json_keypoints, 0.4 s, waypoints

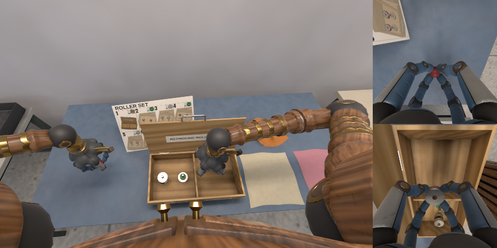R 330 -127 154, 0 0 -100, -71 71 0, 48, tips 0 -34 178, 33 -1 179, 0 34 179, -34 0 179. L 380 400 149, 0 0 -100, -71 -71 0, 19, tips 0 19 178, 19 0 179, 0 -20 178, -20 0 178. Base. Camera 103 -3 925, 52 -4 -86, -7 -100 0
{"right": {"points": [330.3, -126.8, 274.0, 354.1, -151.3, 154.1, 306.0, -103.2, 153.9], "thumb": [0.0, -33.8, 178.2], "index": [33.1, -0.5, 178.9], "middle": [0.3, 33.8, 178.6], "ring": [-34.3, 0.1, 179.1]}, "left": {"points": [380.5, 400.2, 269.3, 366.0, 386.2, 149.4, 393.9, 414.0, 149.2], "thumb": [0.0, 19.3, 178.4], "index": [18.8, 0.3, 178.9], "middle": [-0.3, -19.8, 178.2], "ring": [-20.1, 0.2, 178.4]}, "base": [0.0, 0.0, 0.000]}

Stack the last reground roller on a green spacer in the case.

{"right": {"points": [313.9, -40.5, 271.4, 332.7, -59.2, 151.4, 295.2, -21.7, 151.4], "thumb": [0.0, -23.0, 173.2], "index": [15.0, -1.1, 170.8], "middle": [0.2, 15.0, 170.3], "ring": [-14.4, 1.6, 170.1]}, "left": {"points": [380.3, 400.4, 269.2, 371.1, 391.5, 149.3, 388.6, 408.9, 149.2], "thumb": [-1.0, 3.3, 168.4], "index": [-9.2, 0.4, 160.9], "middle": [0.2, 4.2, 164.2], "ring": [6.9, -0.6, 161.4]}}
